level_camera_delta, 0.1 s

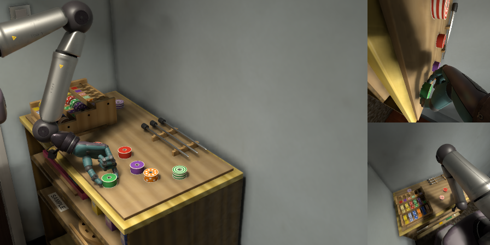R -230 759 1086, 52 57 -63, 74 7 67, 28, tips 15 15 125, 15 73 126, 7 44 74, -10 40 66, -22 39 59. Base. Camera 784, 0 46 89, 100 0 0

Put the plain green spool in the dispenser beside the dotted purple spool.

R500490500500500500484t500508499i500495498m500500497r500500497l501500498 B500500500
